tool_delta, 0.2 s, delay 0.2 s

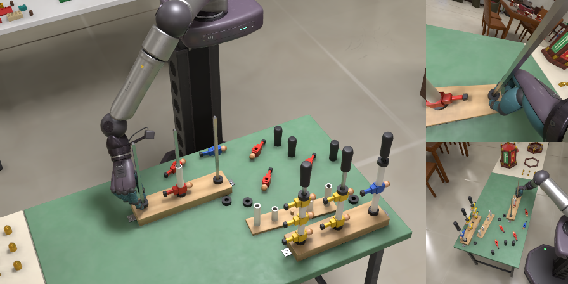R -265 1409 1277, 31 95 -3, -9 0 -100, 14, tips 16 27 124, 15 66 125, 7 45 63, -10 43 56, -22 42 51. Base. Camera 1464, -3 68 73, 100 4 0

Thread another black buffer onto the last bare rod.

R497500511500500500510t500492500i500508500m500499503r500500501l499500501 B500500500
